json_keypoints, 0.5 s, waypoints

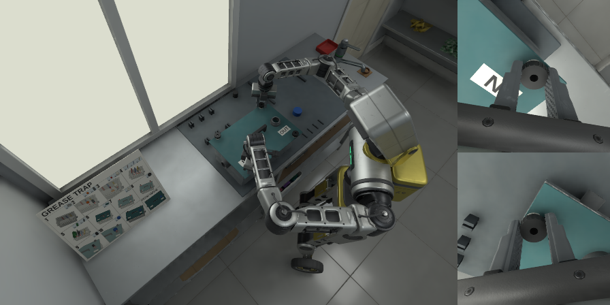R 452 -346 184, 0 0 -100, -100 -8 0, 27. L 454 13 182, 0 0 -100, 12 99 0, 27. Base. Camera 460 562 1219, 8 -50 -86, -98 -18 1
{"right": {"points": [452.0, -345.5, 303.7, 475.6, -344.0, 183.7, 428.3, -347.6, 183.7]}, "left": {"points": [453.5, 13.4, 302.2, 456.4, 36.4, 182.1, 451.0, -9.8, 182.2]}, "base": [0.0, 0.0, 0.000]}

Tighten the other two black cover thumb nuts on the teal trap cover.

{"right": {"points": [452.2, -345.5, 303.7, 470.5, -349.6, 183.7, 433.4, -342.0, 183.7]}, "left": {"points": [452.4, 13.7, 302.3, 454.9, 31.6, 182.3, 449.9, -4.4, 182.3]}, "base": [0.0, 0.1, 0.000]}
